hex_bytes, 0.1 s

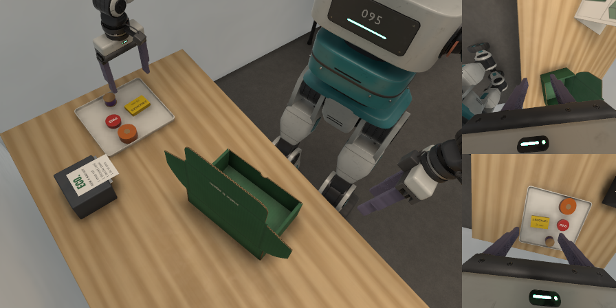R -266 819 774, -1 100 0, -72 0 -70, 106. L 346 748 358, -38 92 2, -62 -24 -75, 60. Base. Camera 947, 3 85 53, 100 -4 0

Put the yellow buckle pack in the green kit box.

81E8098FB8008008003A480080080080080080087C800800800
